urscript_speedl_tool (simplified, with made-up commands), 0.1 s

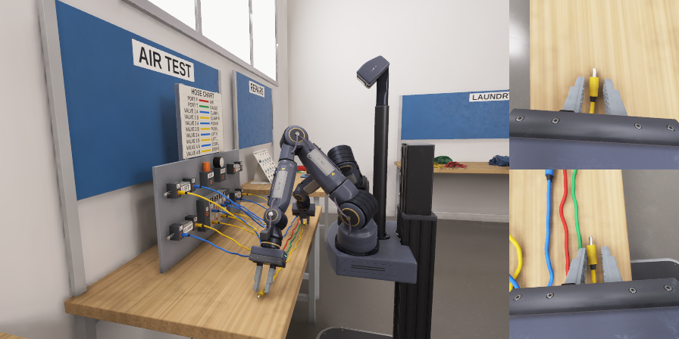R 250 487 1514, 16 82 55, 96 0 -28, 20. L 9 487 866, -24 82 -53, -91 0 42, 26. Base. Camera 511, 0 14 99, 100 3 0

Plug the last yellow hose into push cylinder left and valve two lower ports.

right: speedl(in_tool([-0.013, 0.000, 0.017, 0.00, 0.00, 0.00]), a=5)
right: rq_move(208)
left: speedl(in_tool([-0.012, 0.000, 0.017, 0.00, 0.00, 0.00]), a=5)
left: rq_move(194)
set_base([0.000, 0.000, 0.00])
